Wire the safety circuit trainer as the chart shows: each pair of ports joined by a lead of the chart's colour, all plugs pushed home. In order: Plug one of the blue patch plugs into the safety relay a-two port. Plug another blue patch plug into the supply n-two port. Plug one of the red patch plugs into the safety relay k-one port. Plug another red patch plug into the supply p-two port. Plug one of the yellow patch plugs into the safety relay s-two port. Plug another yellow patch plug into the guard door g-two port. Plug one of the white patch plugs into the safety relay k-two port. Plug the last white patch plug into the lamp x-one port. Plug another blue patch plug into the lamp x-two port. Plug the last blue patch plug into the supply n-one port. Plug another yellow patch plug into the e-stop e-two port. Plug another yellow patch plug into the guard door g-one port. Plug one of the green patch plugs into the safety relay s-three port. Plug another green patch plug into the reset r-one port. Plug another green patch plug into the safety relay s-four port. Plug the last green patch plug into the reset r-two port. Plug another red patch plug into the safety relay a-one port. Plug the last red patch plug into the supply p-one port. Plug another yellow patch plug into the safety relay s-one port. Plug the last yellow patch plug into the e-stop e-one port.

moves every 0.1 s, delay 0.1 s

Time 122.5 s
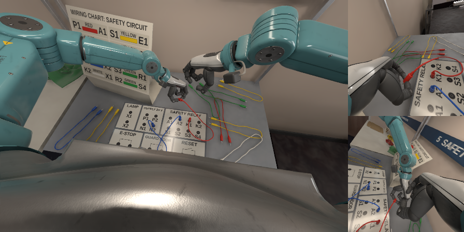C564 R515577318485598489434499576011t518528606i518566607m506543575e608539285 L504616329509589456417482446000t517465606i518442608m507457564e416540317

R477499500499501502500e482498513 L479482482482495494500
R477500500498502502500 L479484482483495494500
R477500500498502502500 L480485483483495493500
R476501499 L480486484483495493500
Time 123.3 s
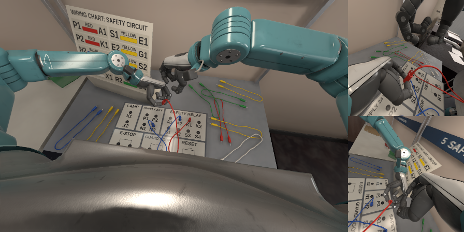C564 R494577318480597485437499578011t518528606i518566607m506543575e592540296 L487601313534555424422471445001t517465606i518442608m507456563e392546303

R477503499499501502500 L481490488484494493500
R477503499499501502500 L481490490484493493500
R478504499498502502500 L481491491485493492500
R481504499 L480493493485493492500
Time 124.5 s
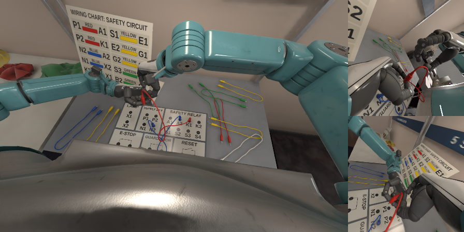C564 R475581316476595482440500580011t518528606i518566607m506543575e575544301 L471593309560500420426462444001t517465606i518442608m507455563e380556286

hold
hold
hold
hold
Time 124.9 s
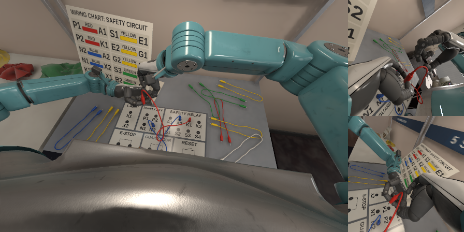C564 R475581317476595482440500580011t518528606i518566607m506543575e575544301 L471593309560500420426463444002t518465606i520443608m506455563e380556286

hold
hold
hold
R499501499498498500500
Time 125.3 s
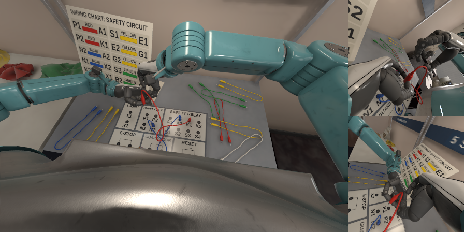C564 R475581317476595482440500580011t518528606i518566607m506543575e575544301 L471593309560500420426463444002t518465606i520443608m506455563e380556286

R499503499497495499500
R498504499496492499500
R497504499496491499500
R496504500496491499500
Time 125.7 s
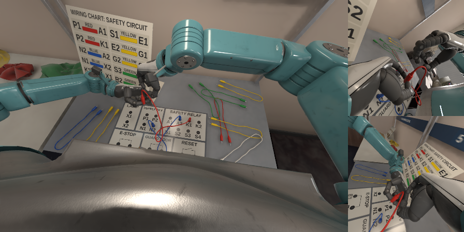C564 R475582316478595477434503575011t518528606i518566607m506543575e574544301 L471593309560500420426463444002t518465606i520443608m506455563e380556286

R496504500497492498500
R496504500497492498500
R496503500496492498500
R496503500496491498500
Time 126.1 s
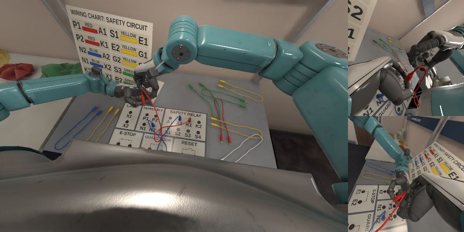C564 R473584316484594469426509566011t518528606i518566607m506543575e571544302 L471593309560500420426463444002t518465606i520443608m506455563e380556286

R496504500497492497500
R496504500498493498500
R496505499498495499500
R496507498499497499500
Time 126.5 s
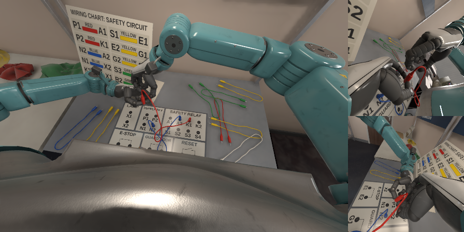C564 R472585315491592463419514556011t518528606i518566607m506543575e567545302 L471593309560500420426463444002t518465606i520443608m506455563e380556286

R496508498
R498505499
hold
hold
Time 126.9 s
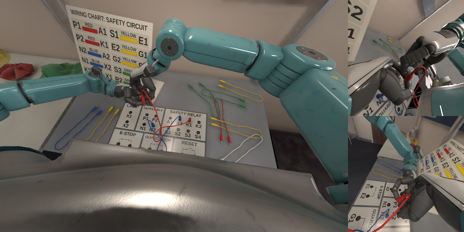C564 R471588315493592462417516554011t518528606i518566607m506543575e565546302 L471593309560500420426463444002t518465606i520443608m506455563e380556286

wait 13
Rt500502500i500498500
Rt500505500i500495500
hold
Ri501495500
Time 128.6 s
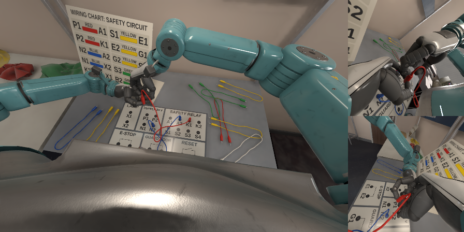C564 R471588315493592462417516554009t518530606i518564608m506543575e565546302 L471593309560500420426463444002t518465606i520443608m506455563e380556286

Ri501495500
Rt500501500i501495500
Rt500502500i500495500
Rt500503500i500495500
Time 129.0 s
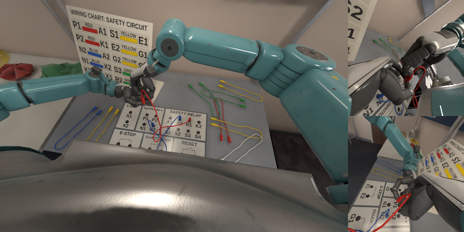C564 R471588315493592462417516554002t518534606i519559608m506543575e565546302 L471593309560500420426463444002t518465606i520443608m506455563e380556286

Rt500503500i500495500
Rt500503500i500500499
Rt500499500i500499500
Rt500502498i501496498m500500499
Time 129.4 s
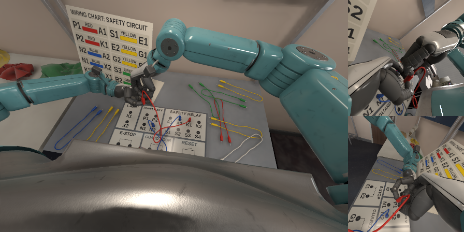C564 R471588315493592462417516554000t518536607i519555608m506543574e565546302 L471593309560500420426462444002t518465606i520443608m506455563e380556286

Rt501506496i502491496m500500497
Rt501510495i502489494
Rm500500497
Rm501500497
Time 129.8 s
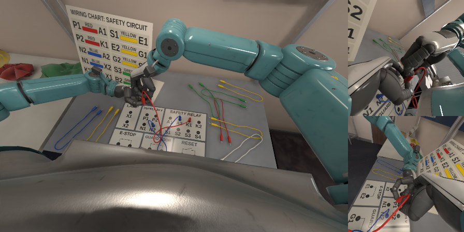C564 R471588315493592462417516554000t518536606i520554608m506543572e565546302 L471593309560500420426463444002t519466607i520443608m506455563e380556286

Rt501510495i500489494m501500497
Rm500500497
Rm500500497
hold
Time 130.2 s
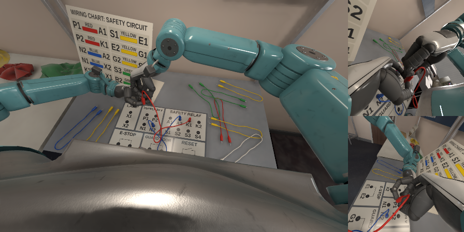C564 R471588315492592462417516554000t517537606i520554609m507544569e565546302 L471593309560500420426463444002t519466607i520443608m506455563e380556286

Ri501489493m500500497
Lt501494497i500506496
Rm500500497 Lt501498499i500502499
Lt500501500i500499500
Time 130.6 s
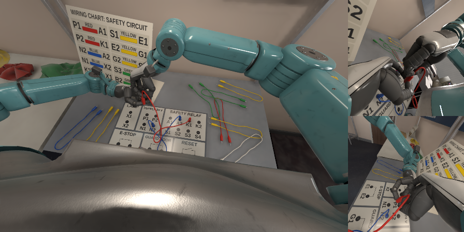C564 R470588315492592462417516554000t517537607i520554609m506544565e565546302 L471593309560500420426463444002t519466607i519443608m506455563e380556286

Lt500501500
Rm500501499 Lt500502500i501498500
Lt500503501i500498500
Lt500505501i500494499m500500501
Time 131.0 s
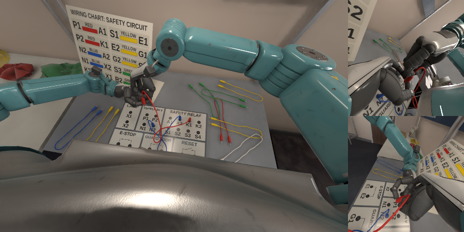C564 R471588315493592462417516554000t517537607i521554609m506544563e565546302 L471593309561500420426463444005t519467607i519441609m506455563e380556286

Lt500503499i499495499m500501505
Lt499501499m500502507
Lt499499499i499499500m500502508
Li499500500m500500506
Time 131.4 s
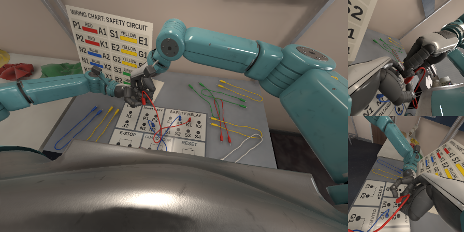C564 R471588315493592462417516554000t517537607i521554609m506544563e565546302 L471593309561500420426463444011t518471607i519436608m507456567e380556286

L497500504m500500504
L493500508
L484499506502501501500e497502494
L475498502504503502500m500500501e493501488
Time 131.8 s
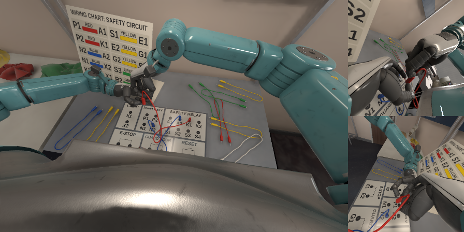C564 R471588315493592462417516554000t517537607i521554609m506544563e565546302 L470593311561500420426462444010t518471607i518435608m506457573e380556286

L472497500509505504500e492496490
R500501500 L475496502513507505500e493490495
R502507501503501500500 L477495504516508505500
R503515502507503499500 L477495505516508505500
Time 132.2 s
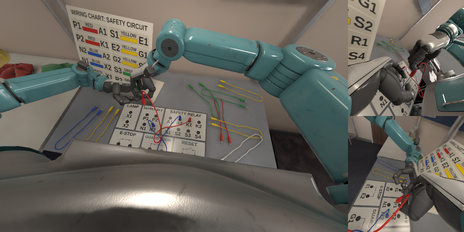C564 R471588315493592462417516554000t517537607i521554609m506544563e565546302 L459592312555513417424466444009t518470607i518435608m507457574e377554282

R504524502510505498500e506502499 L477495506516508506500
R505531503513506496500 L477495506517508506500
R506533504514507496500 L478495507517507506500
R506534503514507496500 L479494508517507505500
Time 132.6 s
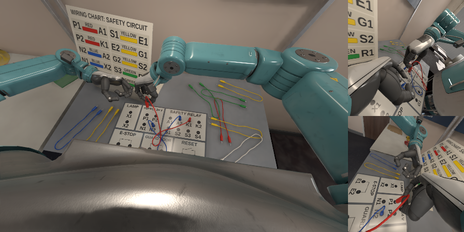C564 R472598316494597476422510561000t517537607i521554609m506544563e567548302 L448591314543537418421473446009t518470607i518435608m507457574e375549281

R505534503514508495500 L479494509517507505500
R504534502514508494500 L478494509517506505500
R503530502512507495500 L478494510517505506500
R502525501510505496500 L479494511517505505500
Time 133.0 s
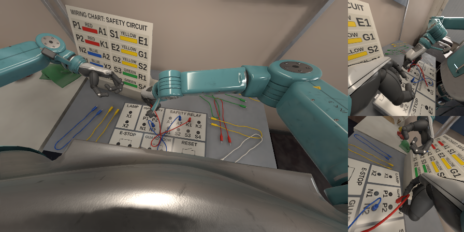C564 R475612318499600496430502571000t517537607i521554609m506544563e565555300 L439589318532560427417480447009t518470607i518435608m507457574e373545279

R502519501506503497500 L480494511517506505500
R501513500 L480494512518505505500
R500508500 L481494513518504505500
L482494514518504505500
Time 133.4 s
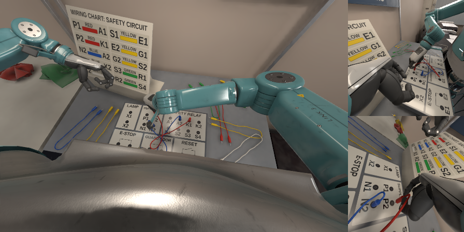C564 R476621319503600506433498574000t517537607i521554609m506544563e563560298 L429588324522579443415487449009t518470607i518435608m507457574e370541275

L483495516518504505500
L484495518518504504500
L487495520518503504500
L490496521518503504500
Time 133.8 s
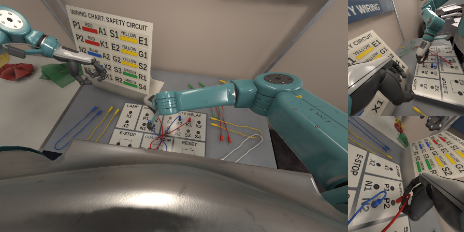C564 R476622319504600506433498574000t517537607i521554609m506544563e563561298 L422586331513593465412494452009t518470607i518435608m507457574e369538272

L494497520513502503500
L497498518507501502500
L499500512503500501500
hold
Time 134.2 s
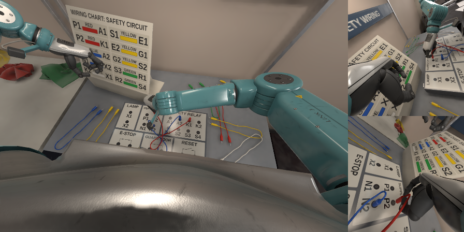C564 R476622319504600506433498574000t517537607i521554609m506544563e563561298 L418585341508598483411500454009t518470607i518435608m507457574e369538273

R500500500 L500500501
hold
hold
R501502501500500502500
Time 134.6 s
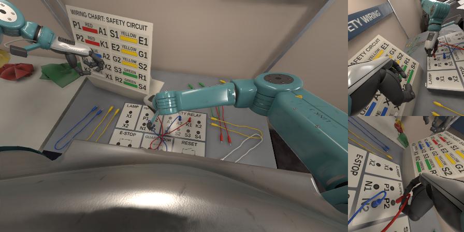C564 R476622319504600506433498574000t517537607i521554609m506544563e563561298 L418585342508598484411500454009t518470607i518435608m507457574e370538274

R501503501499500504500
R501503500498500505500
R501503500498500504500e506500499
R500504500499500503500
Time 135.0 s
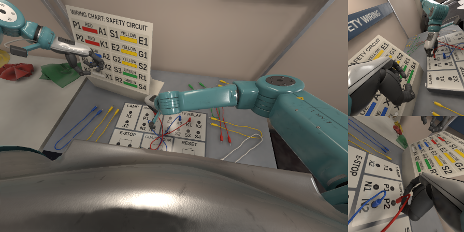C564 R476623319499600504433496574000t517537607i521554609m506544563e565562297 L418585342508598484411500454009t518470607i518435608m507457574e370538274

R500505500500500501500
R500505500
R500504500
hold
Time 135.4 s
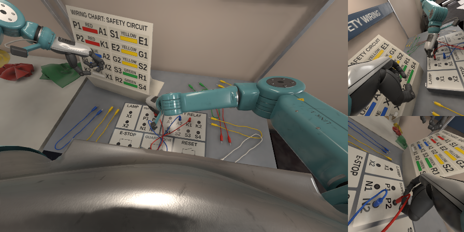C564 R476625320497600503433495575000t517537607i521554609m506544563e566563297 L418585342508598484411500454009t518470607i518435608m507457574e370538274

R500502500
hold
R500501500
hold
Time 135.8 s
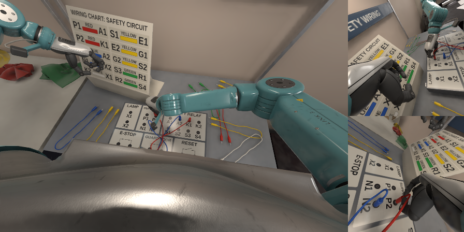C564 R476625320497600504433495574000t517537606i521554609m506544563e566563297 L418585342508598484411500454009t518470607i518435608m507457574e370538274

hold
R500502500
R500503500
R500504500
hold
L500500500
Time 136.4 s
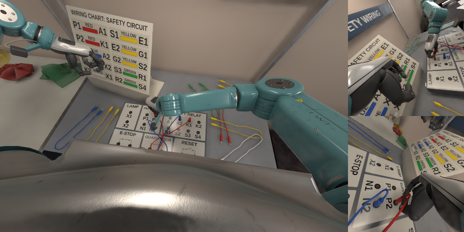C564 R476626320496600504433495574000t517537606i521554609m506544563e566563297 L418585342508598484411500454009t518470607i518435608m507457574e370538274

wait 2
R501504500499500499500t502514492i501486490
R501505499i501485490
R501507499499500499500
R501509499499500499500i502485490
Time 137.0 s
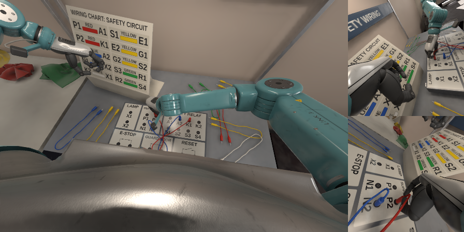C564 R476626319497600503433496574000t517537606i520554609m506544563e565564297 L418585342508598484411500454009t518470607i518435608m507457574e370538274

R501512499
R501514499
R502516500
R502514500
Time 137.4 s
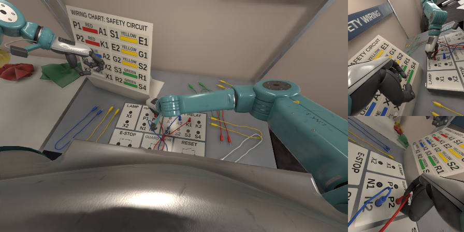C564 R475628320497600502433496574000t517536606i519554608m506544563e565565296 L418585342508598484411500454009t518470607i518435608m507457574e370538274

R502513499
hold
hold
R502507499t502514494i502488493m500500501
R502502498t501507497i500497497m500499505
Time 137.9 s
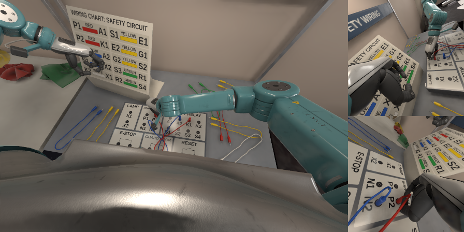C564 R475629320497600503433496574000t517535605i519553607m506544563e565565296 L418585342508598484411500454009t518470607i518435608m507457574e369538274

R501498499t501498501i499507500m500501507
R501495499t501494502i499510500m500499510
R500486500t501492503i499511501
R500479500t500494501i499506501m500499504e502485506
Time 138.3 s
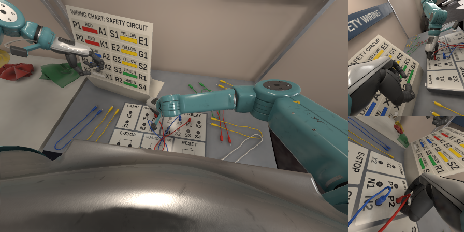C564 R476628319498600502433497574002t518534606i518559607m506544570e565564296 L418585342508598484411500454009t518470607i518435608m507457574e370538274

R502474500500495500500t500498499
R506472501500490499500
R511475501500486499500t500501499
R516480501499483500500
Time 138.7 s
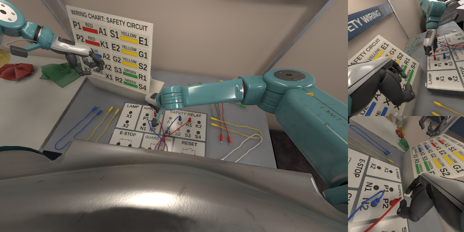C564 R477618319498600502428497569010t518529607i518565608m506543574e568557299 L418585342508598484411500454009t518470607i518435608m507457574e370538274

R521487501499481500500
R524492502500481500500
R526497502500481500500
R526500502499482500500
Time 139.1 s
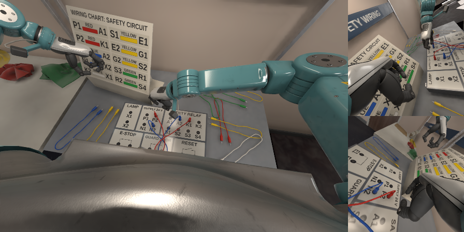C564 R485611320498600502412498548009t518530606i518565608m506543574e578548299 L418585342508598484411500454009t518470607i518435608m507457574e370538274

R526503502499482500500e517481497
R526505502500481499500e514485497
R526506502500481499500
R526507502500481500500
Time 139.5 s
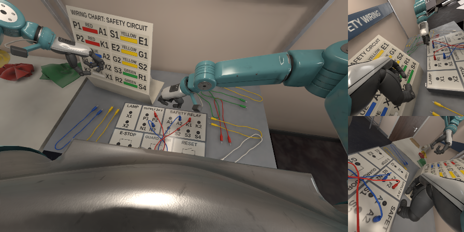C564 R496612320498600501403498522009t518530606i518565608m506543574e587540298 L418585342508598484411500454009t518470607i518435608m507457574e370538274

R525507501500481500500
R525509501499481499500
R524510501500481499500
R524510501500481500500
